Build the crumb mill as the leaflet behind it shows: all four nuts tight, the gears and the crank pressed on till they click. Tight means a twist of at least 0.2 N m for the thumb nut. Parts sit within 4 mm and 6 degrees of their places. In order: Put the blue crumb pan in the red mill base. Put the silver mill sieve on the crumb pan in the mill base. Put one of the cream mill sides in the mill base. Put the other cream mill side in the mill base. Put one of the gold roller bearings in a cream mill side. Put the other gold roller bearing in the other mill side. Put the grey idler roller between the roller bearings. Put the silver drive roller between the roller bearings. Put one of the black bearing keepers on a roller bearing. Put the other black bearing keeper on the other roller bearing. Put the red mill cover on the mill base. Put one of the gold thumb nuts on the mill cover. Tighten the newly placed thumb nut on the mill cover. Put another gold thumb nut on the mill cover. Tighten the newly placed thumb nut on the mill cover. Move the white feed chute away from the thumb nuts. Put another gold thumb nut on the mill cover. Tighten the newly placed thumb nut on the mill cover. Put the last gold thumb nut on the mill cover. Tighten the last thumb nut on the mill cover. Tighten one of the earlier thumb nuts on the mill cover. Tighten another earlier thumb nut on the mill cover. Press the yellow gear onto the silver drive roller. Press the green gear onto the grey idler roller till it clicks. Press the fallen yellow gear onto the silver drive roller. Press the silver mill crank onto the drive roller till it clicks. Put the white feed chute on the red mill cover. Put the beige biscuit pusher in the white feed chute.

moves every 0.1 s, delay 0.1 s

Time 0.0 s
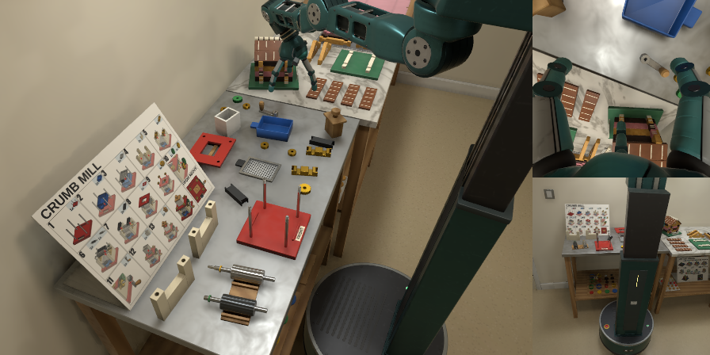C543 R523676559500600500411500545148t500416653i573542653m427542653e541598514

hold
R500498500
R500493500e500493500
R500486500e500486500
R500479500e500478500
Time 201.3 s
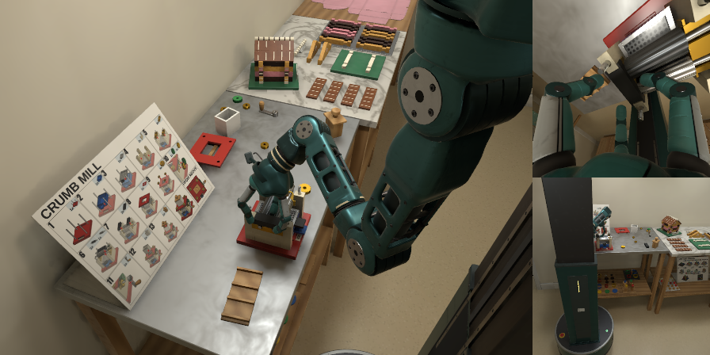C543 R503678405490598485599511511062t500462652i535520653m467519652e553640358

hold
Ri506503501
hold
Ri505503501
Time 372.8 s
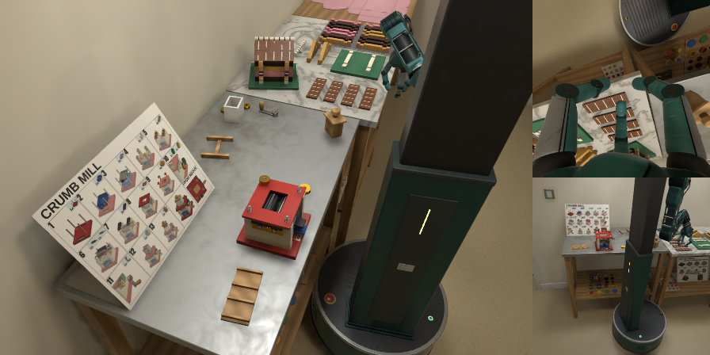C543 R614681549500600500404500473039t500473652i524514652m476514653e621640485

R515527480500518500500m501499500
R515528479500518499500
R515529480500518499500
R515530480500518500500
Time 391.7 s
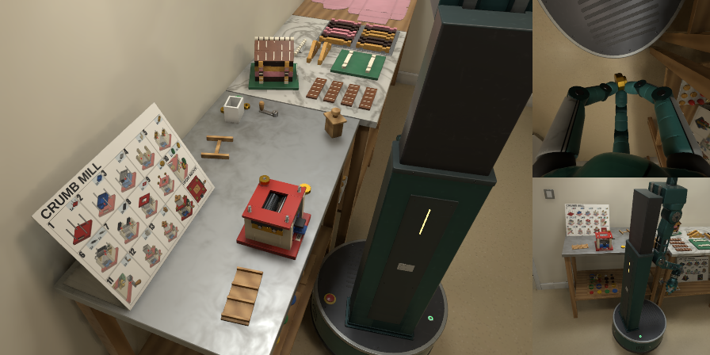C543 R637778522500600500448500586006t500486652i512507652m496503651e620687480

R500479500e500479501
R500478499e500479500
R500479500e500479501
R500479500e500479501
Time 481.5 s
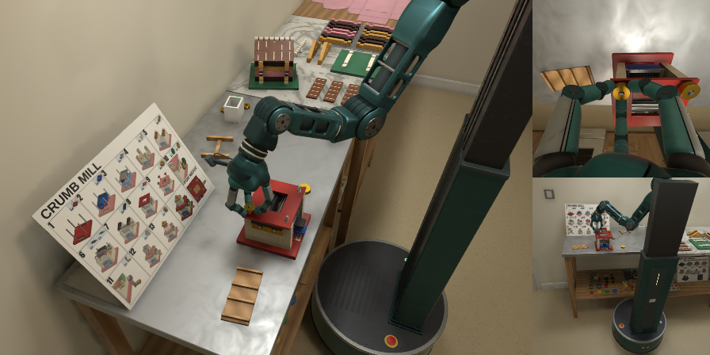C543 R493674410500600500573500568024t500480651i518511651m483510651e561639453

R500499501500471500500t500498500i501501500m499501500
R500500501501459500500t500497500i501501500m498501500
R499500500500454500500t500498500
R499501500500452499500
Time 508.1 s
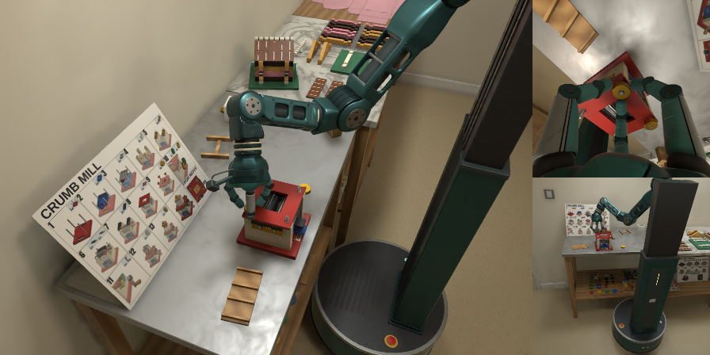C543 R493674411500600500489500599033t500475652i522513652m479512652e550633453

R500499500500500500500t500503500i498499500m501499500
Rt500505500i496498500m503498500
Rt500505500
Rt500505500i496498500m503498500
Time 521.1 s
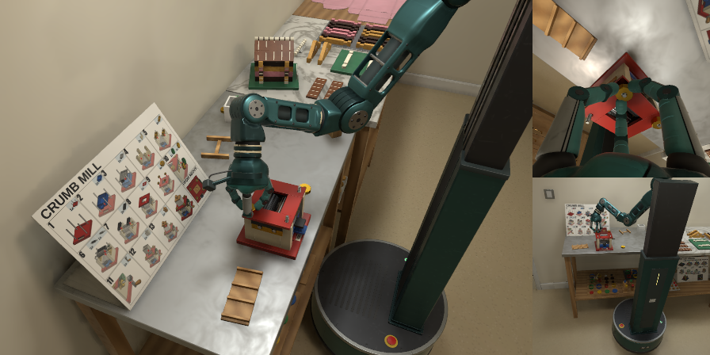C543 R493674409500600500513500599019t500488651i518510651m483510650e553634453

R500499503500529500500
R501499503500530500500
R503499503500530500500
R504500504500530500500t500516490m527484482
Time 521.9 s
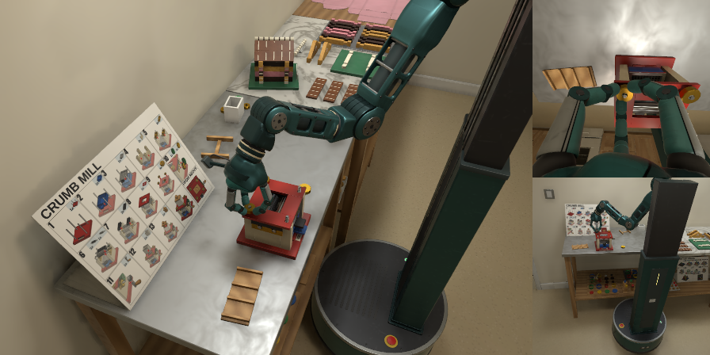C543 R491674410499600499575501566019t500488650i517510651m481511651e560638452

hold
Rt500513493i479489487m522488487
Rt500504498i492496497m508496497
Rt500499500i501500500m499500500
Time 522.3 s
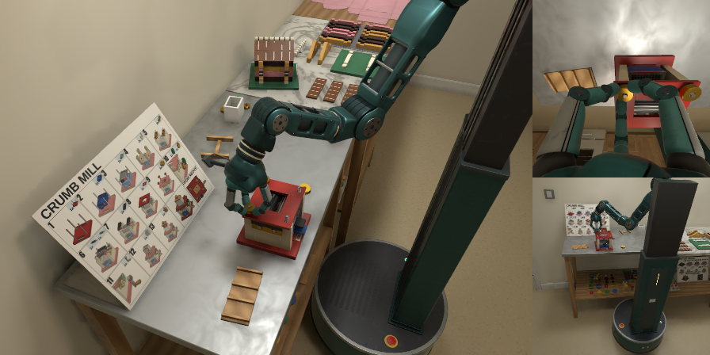C543 R491674410499600500576500565020t500488650i517510651m481511651e560638452

Rt500499500
Rt500499500i501501500m498501500
Rt500500499i501500499m498501500
Rt500499499i502501499m497502500
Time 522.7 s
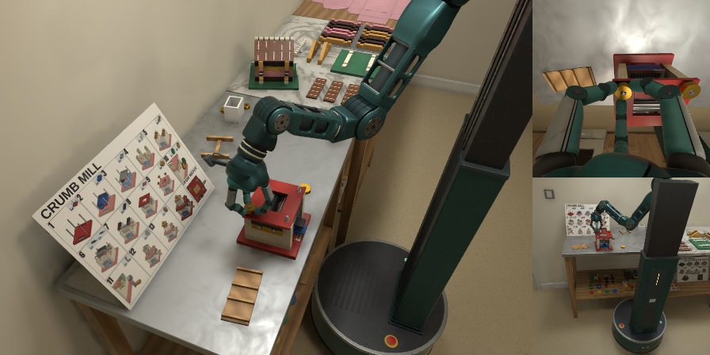C543 R492674410500600500576500565027t500483651i520512651m479512651e560638452

Rt500500498m499500500
Rm501499500
Ri499499500m503499500
R501500500i498499500
R501500500500498500500
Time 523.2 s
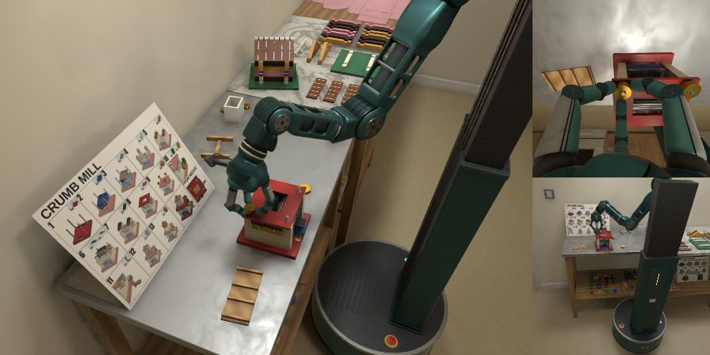C543 R493674410500600500576500565027t500482650i520512651m480512651e560638452

R501500501500494500500t500502499
R501500501500481500500
R501500501500468499500t500503499i499499500
R501500500500461499500
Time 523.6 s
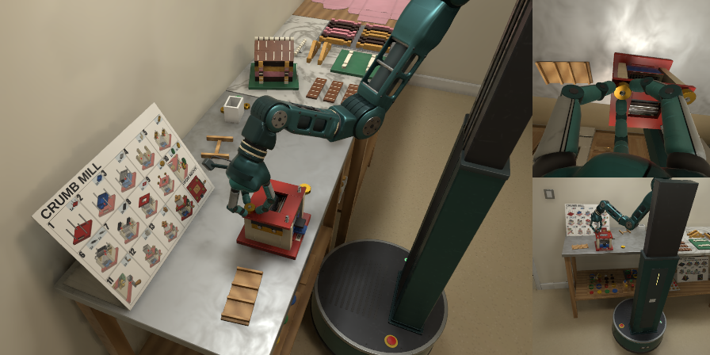C543 R493674410500600500556499583026t500482650i520512651m481511651e558638453

R501500500500458500500
R500500501499457500500t500503499
R500500501499460499500t500503500
R500499500500475500500
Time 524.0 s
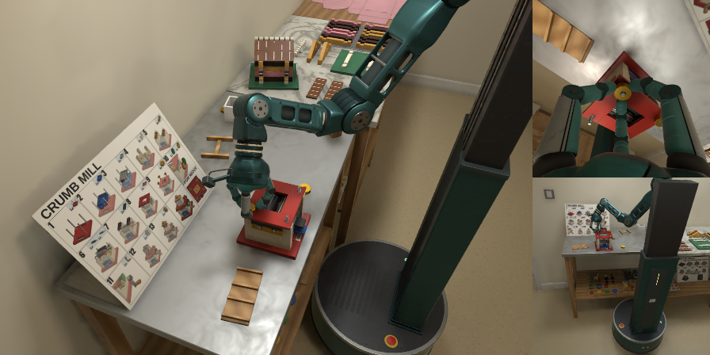C543 R493674410500600500492500600025t500483651i520511651m481511651e551633453

R500499500500491500500t500503499
Rt500503499
Rt500498501i502501501m500500501
Rt500496502m502499501
hold
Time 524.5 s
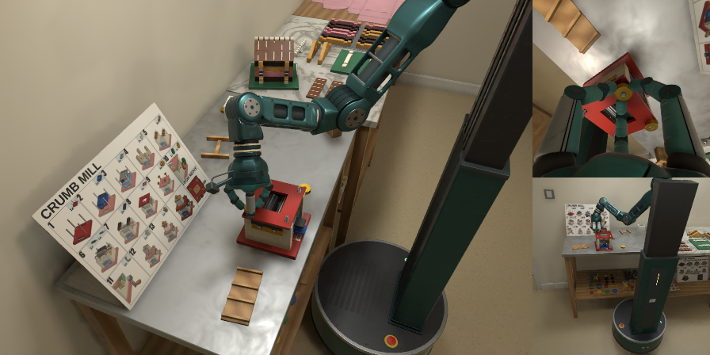C543 R493674410500600500489500599027t500481652i521512652m481511652e550632453

Rm504498500
Rm504498500
Rm501500500
Rt500509496i488493495m511493494
Rt500518491i478487488m522487486
Rt500523487i472484481m529483479
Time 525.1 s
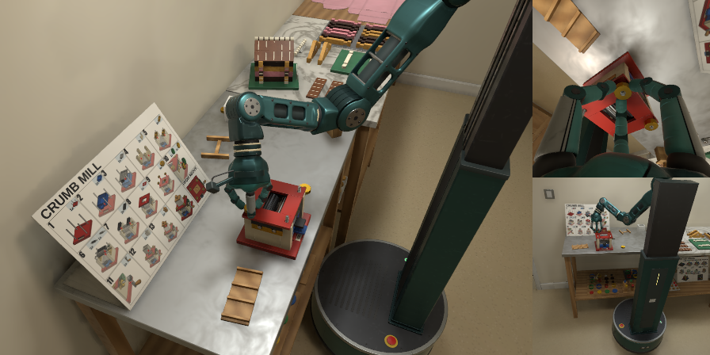C543 R493674410500600500489500599020t500484651i518510651m484509652e550632453

Rt500515492i480488488m522487486
R500499500500502500500t500513494i482490490m520489488
R499499500500510500500
R499499500500519500500
R500499500500525501500t500516492i479488488m523487486
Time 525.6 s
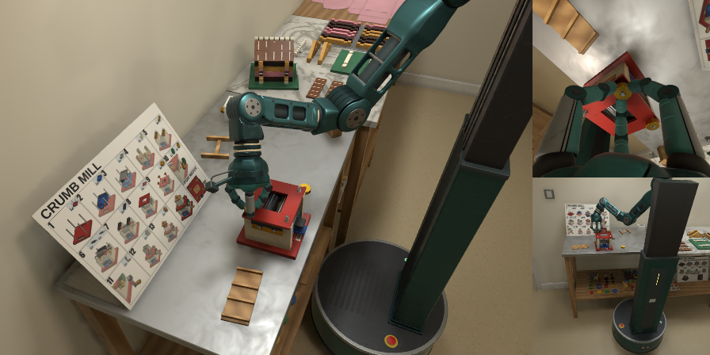C543 R493674410501600500499500600020t500484651i518510651m484509652e552634453

R500499500500528501500t500518490i476487485m525485483
R500500502500529500500t500519489i472484482m528484480
R500500503500529500500i472484481
R501500502500529500500
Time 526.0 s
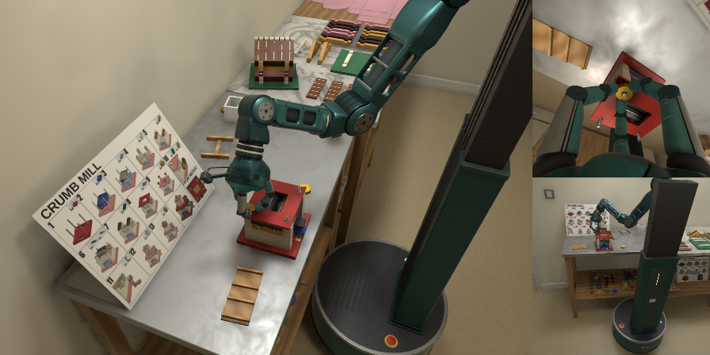C543 R493674410501600500539500592020t500485651i518511651m484509651e557637454

R501500501500529500500i473485482
R501500501500526500500
R501500502501522500500
R502500502501514500500
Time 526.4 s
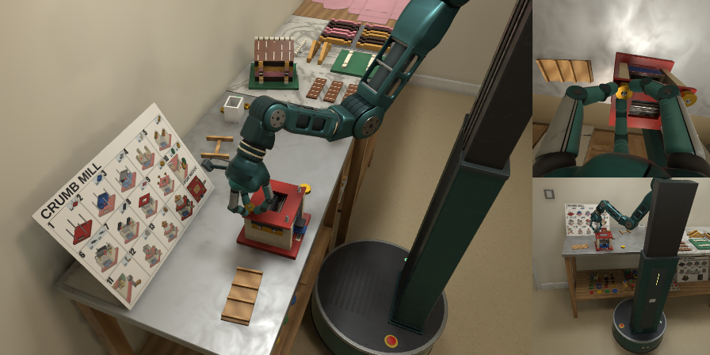C543 R492674410500600500573500568020t500486650i519511651m484509651e560638453

R503500502
Ri471485481m527485481
Ri471485481m526486482
hold
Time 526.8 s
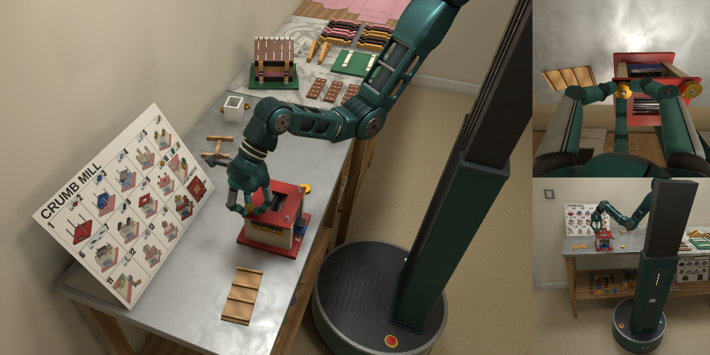C543 R493674410500600500576500565020t500484651i519511651m486508651e560638452

Ri471485481m526486482
Rt500515492i478488487m520489487
Rt500505498i492496497m507496497
Rt500499500i501500500m499500500
Rt500499500
Rt500499500i501501500m499501500
R500500501t500499500i502501500m498501500
Rt500498499i502501500m498501500
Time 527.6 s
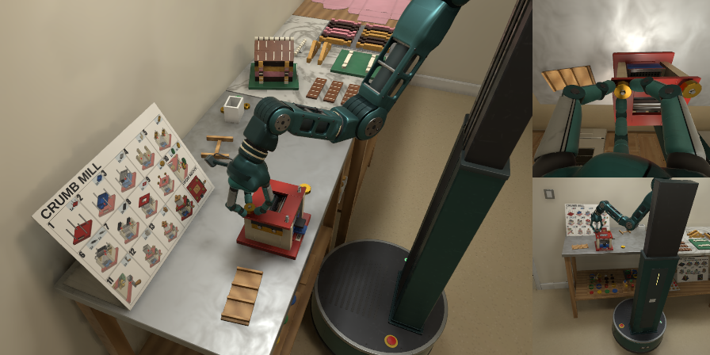C543 R493674410500600500576500564025t500480652i521512652m483510652e561638452

hold
Ri499500500
Rt500499500i498499500m498501500
Rt500497501i499499500m497502500
R500500500500498500500
R500500501500494500500t500497502i501501501m498501501
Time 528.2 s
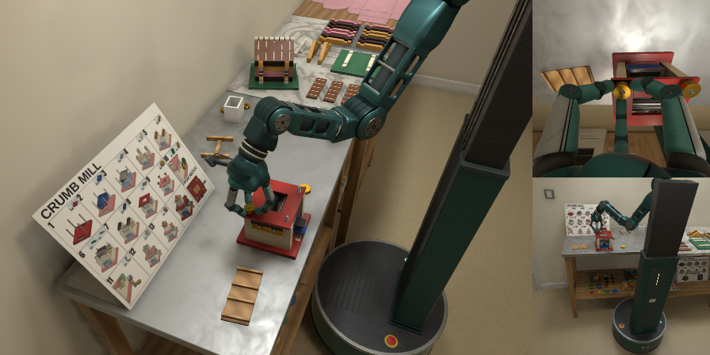C543 R493674410500600500576500565030t500477651i521512652m480511652e560638452

R500500501500481500500t500498501
R500500501500468500500m499501501
R500500501500461500500
R500500500500458500500
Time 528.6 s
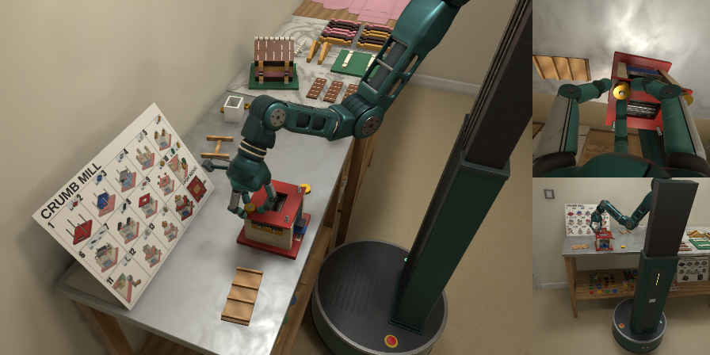C543 R493674411500600500550500587034t500475652i522513653m478512653e557637454

R499500500500457500500
R499500500500460499500
R500499500499475499500
R500499500499491500500
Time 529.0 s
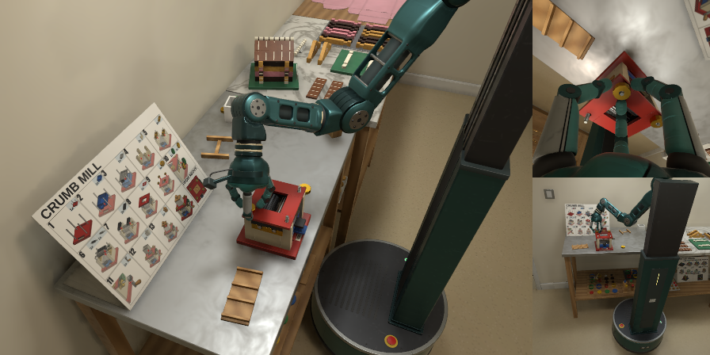C543 R493674410500600500492500600034t500475652i522513653m478512653e550633453

hold
Rt500503500i497498500m503498500
Rt500505500i495497500m505497500
Rt500505500
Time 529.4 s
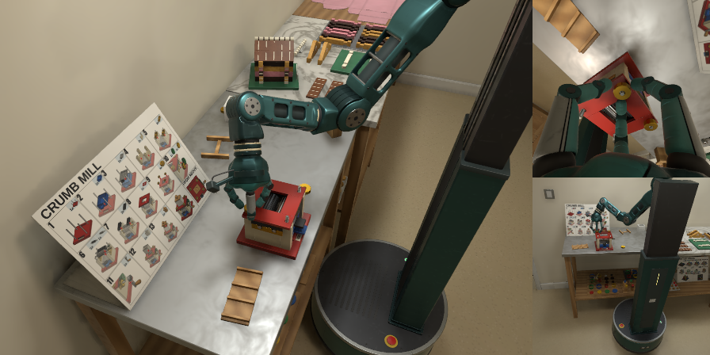C543 R493674410500600500489500599029t500478652i520511653m481511653e550633453

Rt500505500i495497500m505497500
Rt500505500i500500499m505497500
R500500500t500501500i498499499m502499499
Rt500509496i487492493m513493493
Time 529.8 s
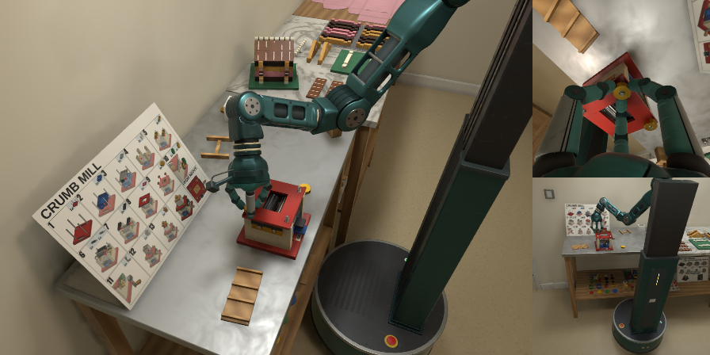C543 R493674410500600500489500599024t500481653i519511653m483510654e550632453

Rt500516491i477487487m521488486
R500500500500502500500t500517491i476486486m522487486
R500500500500510500500i478487487
R500499500500519500500
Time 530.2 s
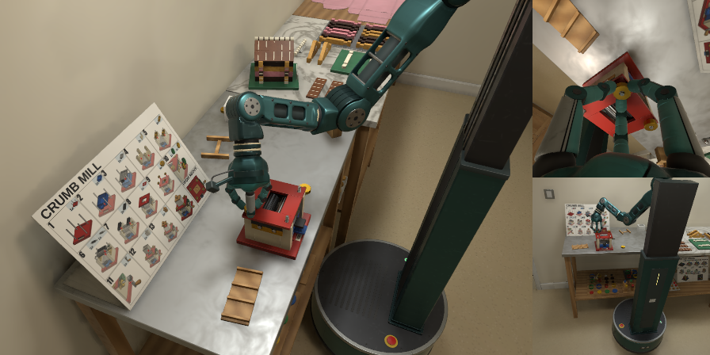C543 R493674410500600500492500600020t500483652i517510652m484509652e551633453

R500499500500525500500t500518490i475486484m525486484
R500499500500528500500t500520489i472484482m527485482
R500500501500529500500t500522487i469482478m530483478
R501500501500529500500
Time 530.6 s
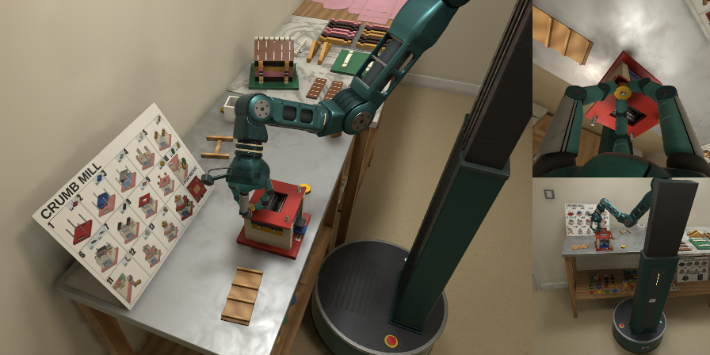C543 R493674410501600500529500596020t500483651i517510652m484509652e556636454

R501499501500529501500i470483479
R500499501500529501500m529484479
R500500500500526500500
R501500501500522500500
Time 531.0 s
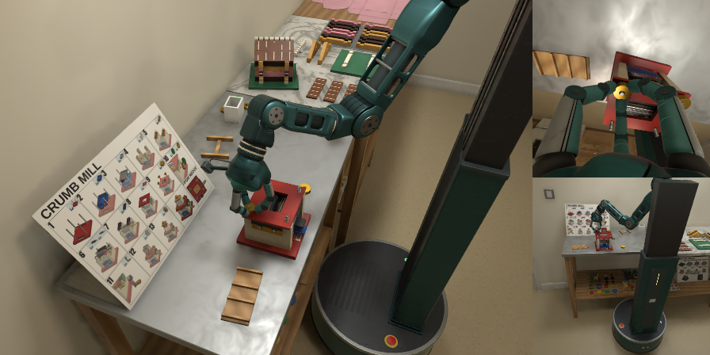C543 R493674410500600499565500576020t500484651i518510653m485509652e560638453

R501499502500513500500
Rm528485480
Ri468482478m528485481
hold
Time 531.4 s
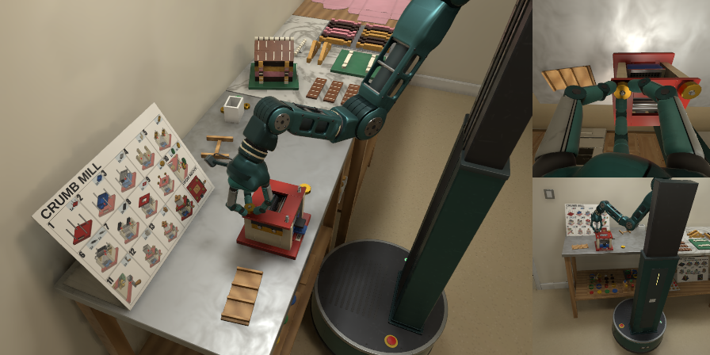C543 R493674410500600500576500565021t500482651i517510653m485509652e561639453

Rm528485480
Rm529485480
Rt500517491i476486485m522488486
Rt500506497i491495496m508496496
Rt500499500i501500500m499500500
Rt500499500
Rt500499500i501501500m499501500
Rt500499500i502501500m499501500
Rt500497499i504502499m497502499
Rt500497499
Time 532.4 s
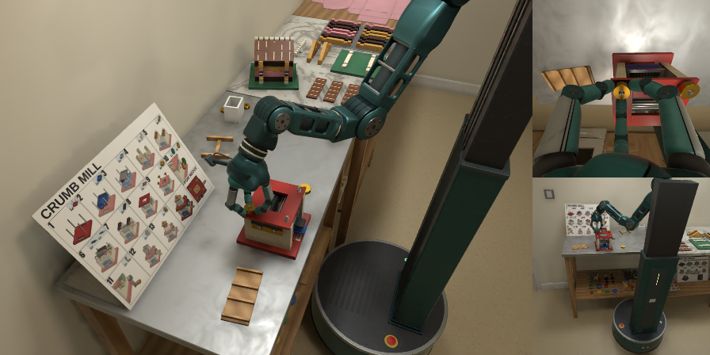C543 R493674411500600500576500565028t500478651i521512652m481511652e561639453

Ri502501500m497502500
Rt500498501
hold
R500500500500498500500
R500500501500494500500t500499500
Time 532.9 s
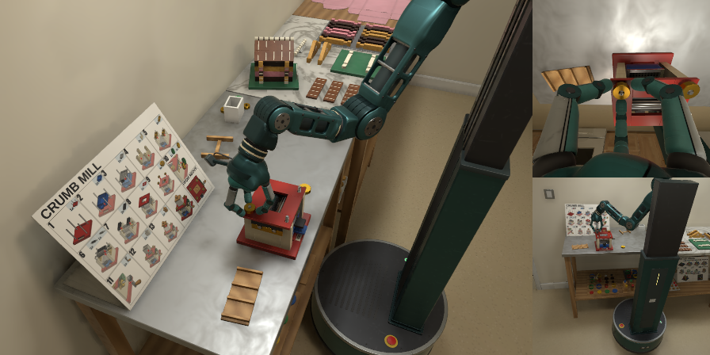C543 R493674411500600500576500565033t500476652i522513653m479512652e560639453

R500500501501482500500t500499500
R500500501500468500500
R500500500500460500500
R499500500500458500500m499501500
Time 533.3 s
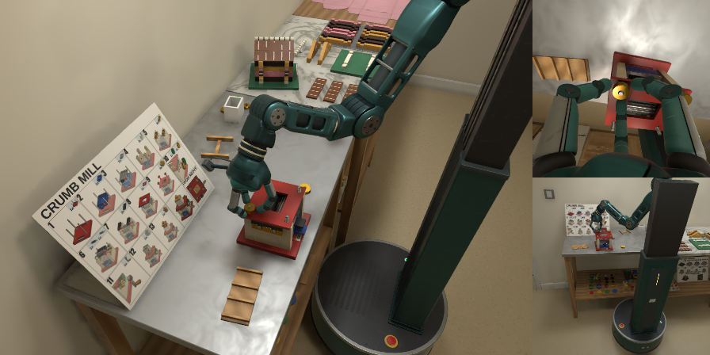C543 R493674411500600500550500587034t500475652i522513653m479512652e557637454

R499500500500457499500
R499500500500460499500
R500500500499475500500
hold
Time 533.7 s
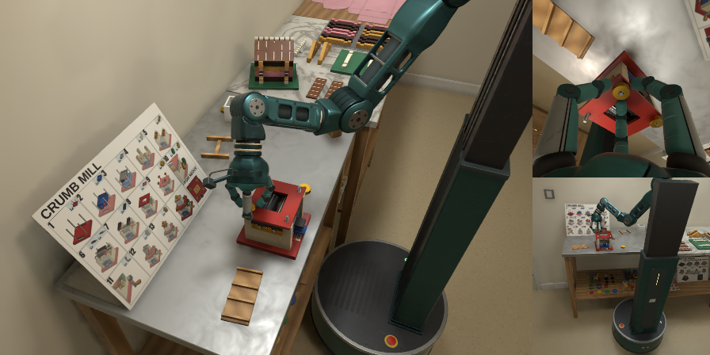C543 R493674411500600500492500600034t500475652i522513653m478513652e550633453

hold
R500499500t500502500i497499500m502499500
Rt500504500i496497500m504498500
Ri495497500
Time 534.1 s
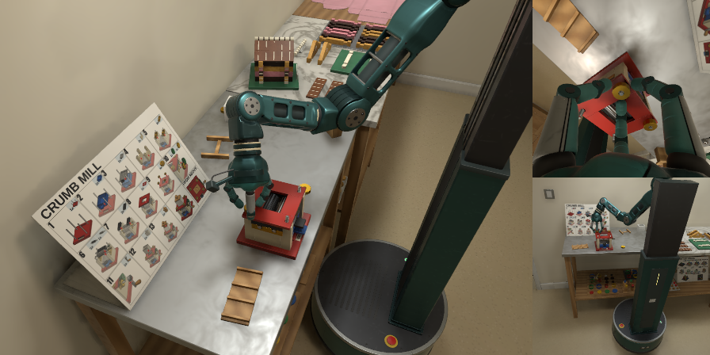C543 R493674411500600500489500599032t500476652i521512653m479512652e550632453

Rt500504500i495497500m504498500
Rt500504501i495497500m504498501
Rt500504500i499500499m504498500
Rt500504498i493496496m505497497
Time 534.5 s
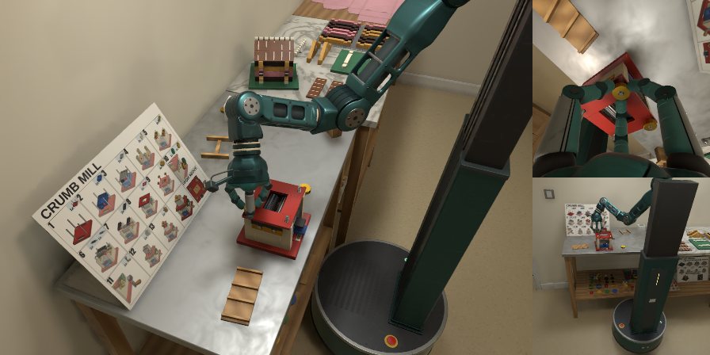C543 R493674411500600500490500599024t500480653i517510653m482510653e550632453

Rt500512493i482489489m517490490
Rt500516491i477487486m521488487
hold
R501499500500501500500
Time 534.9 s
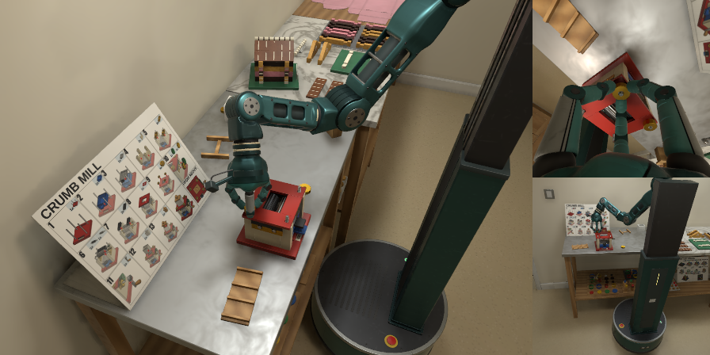C543 R493674411500600500490500599020t500482651i516509652m484509652e550632453

R501499500500509500500
R500499500500519500500
R500499500500525500500t500516492i477487486m521488487
R501499500500528500500t500519490i475485484m524486484
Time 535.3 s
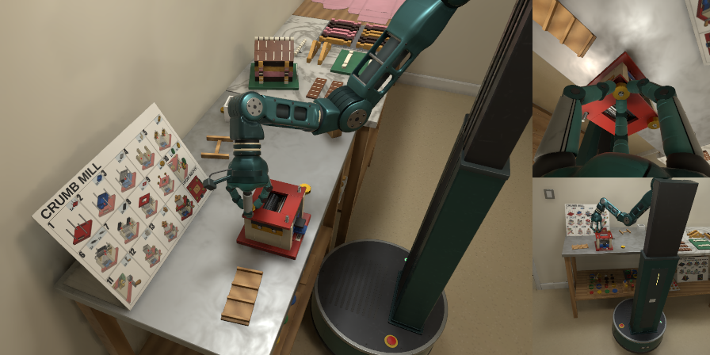C543 R493674411500600500508500600021t500481652i516509652m484509652e553635454

R501500500500529500500t500521488i472484481m527485481
R501500499500529500500t500523488i472484481m528484480
R501500500500529501500
R501499500500529501500t500522488
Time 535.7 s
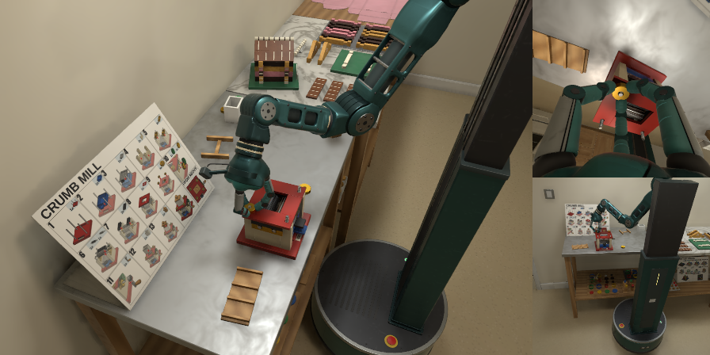C543 R493674411500600500553500585020t500482651i515509652m484509651e558638454

R501499500500526500500
R501500500500522500500
R500500499500513500500
hold
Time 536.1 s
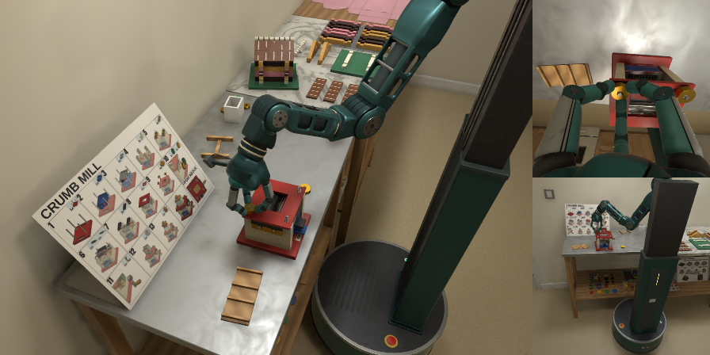C543 R493674411500600499575500566020t500481652i514508652m484509651e560639453

hold
R500500499500501500500
hold
hold
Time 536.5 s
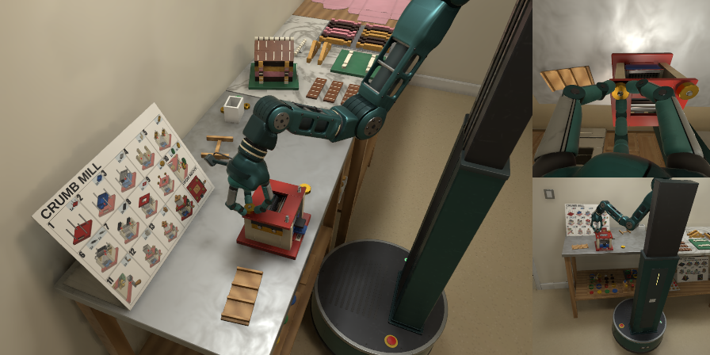C543 R493674411500600499576500565020t500481652i514508652m484509651e560639453

Rt500512494i486491492m515491492
Rt500501500i499500500m501500500
Rt500499500i501500500m499500500
R500500499t500498500i501500500m499501500
Rt500498499i500500499m499501499
Rt500497499i501500499m498501499
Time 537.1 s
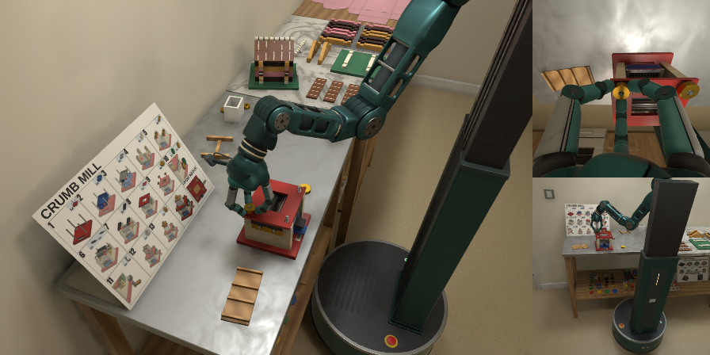C543 R493674411500600499576500565026t500478652i518510653m482511652e560638453

Rt500498500i502501499m497502500
Rm498501500
R500500500500499500500
R500500500500497500500i502501500
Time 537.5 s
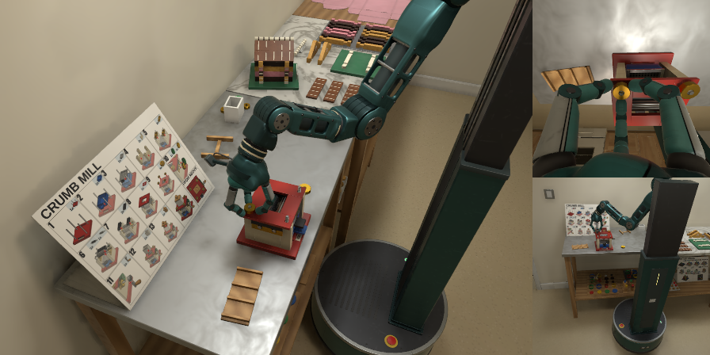C543 R493674410501600499576500565030t500477652i519511652m480512651e560638453

R500500500501488500500t500499501i502501501m499501501
R500500500501474500500i502501501
R500500500500464500500
R500500500499459500500t500499500
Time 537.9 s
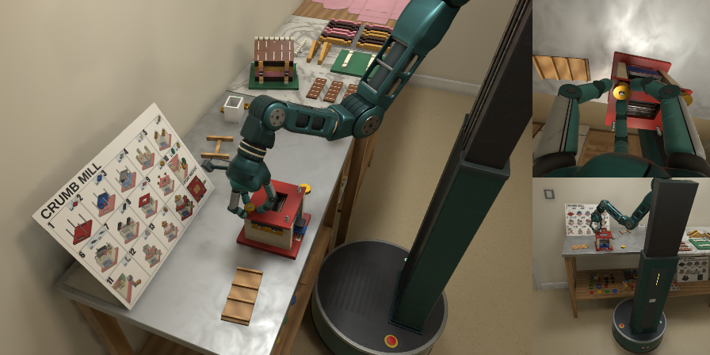C543 R493674410500600501549499587033t500476653i521512653m479512652e558637453

R499500501499458500500
R499499500500457500500
R500499500500466500500
R500500500500484500500
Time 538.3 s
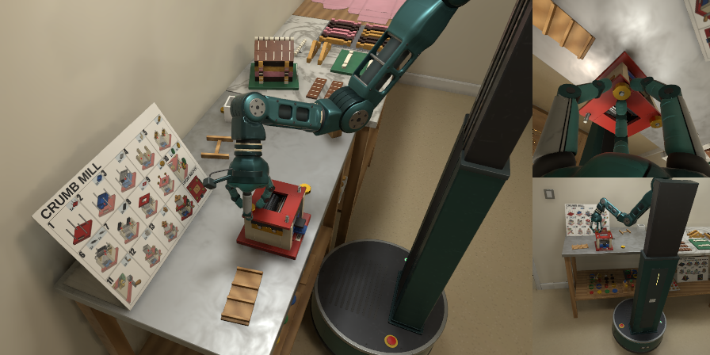C543 R493674411500600500490500599033t500475653i521512653m479512652e551633453

hold
hold
Rt500505500i495497500m504498500
hold
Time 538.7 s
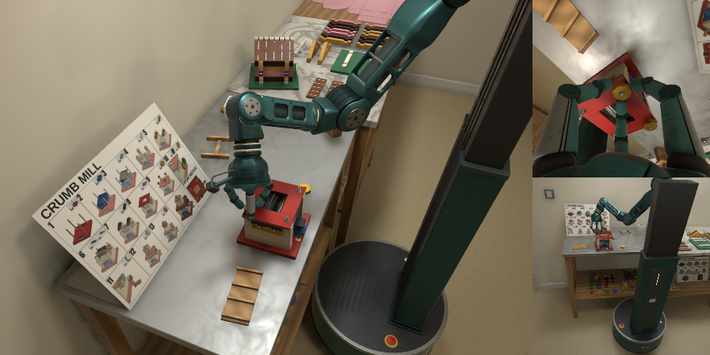C543 R493674411500600500489500599031t500476653i520512653m479512652e550632453

Rt500505500i495497500m504498500
Rt500505500i499499500m504498500
Rt500505500m504497500
Rt500504498i493496497m506497497
R500500500t500512494i481489490m516491491
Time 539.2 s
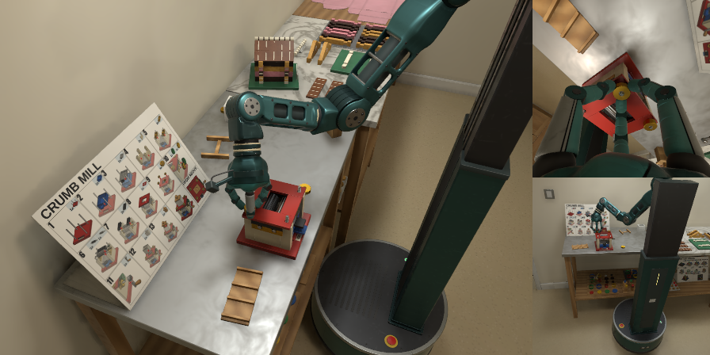C543 R493674410500600500489500599023t500481653i518510653m483510653e550632453

Rt500517491i475486485m522488486
R500500500500505499500
R500499500500514500500i478487486
R500499500500522500500
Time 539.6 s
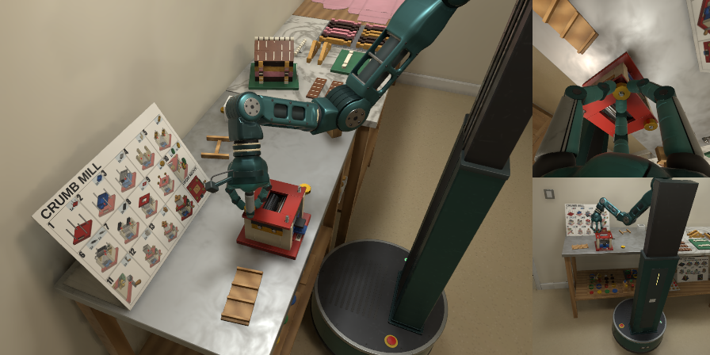C543 R493674411501600500495500600020t500482652i516509653m484509652e551633453

R500499500500527500500t500518490i475486484m524487485
R500499500500529500500t500521488i472484481m526485482
R501500500500529501500t500523487i470483478m529483479
R502499501500529501500t500521488i470483478m530483479
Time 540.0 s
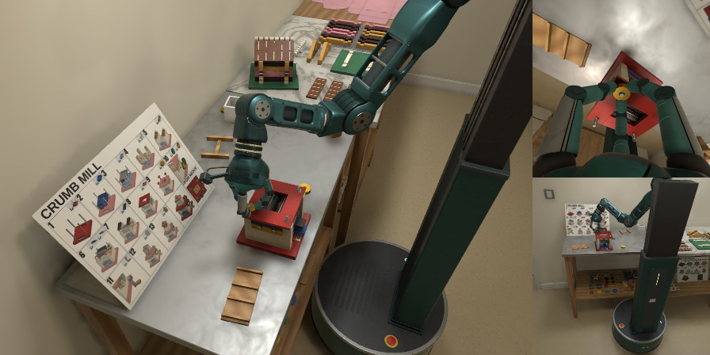C543 R493674410501600500534499594020t500483651i516509652m483510652e556636454

R501499501500529500500m529484479
R500499500500528500500m528484480
R501500500500525501500
R502500501500518500500
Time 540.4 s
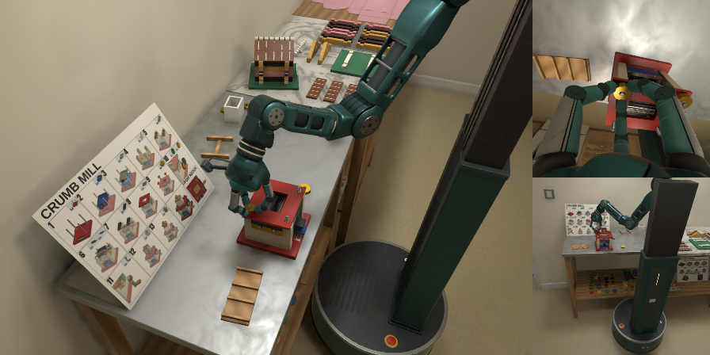C543 R492674410500600500571500570020t500485651i516509652m483510652e560638453

R503499501500509500500
Ri469483478m531483479
R502500500
Ri469483478m530484479
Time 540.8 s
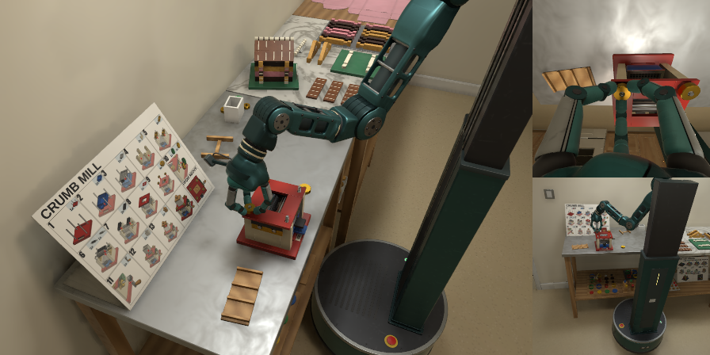C543 R493674410500600500576500565020t500484651i516509652m484509652e561639453

Ri469483478m530484479
Ri469483478m530485479
Rt500511495i483491491m516492491
Rt500499500i499500500m501500500
Ri501500500m499500500
Rt500499500i501501500m499501500
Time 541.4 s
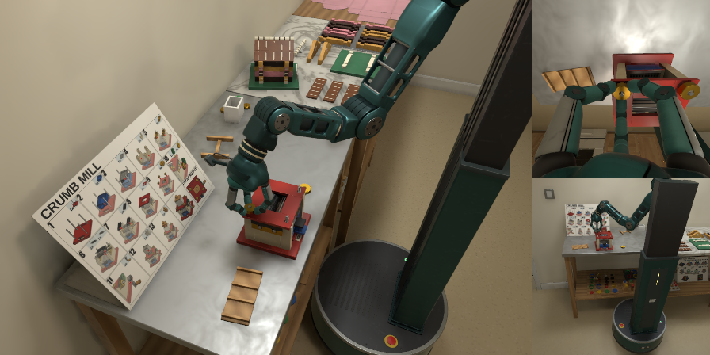C543 R493674411500600500576500565022t500482652i517510653m483510652e561639453

Rt500499499i501501499m498501499
Rt500498499i501501499
Rt500497499i503502499m497502500
Rt500497500
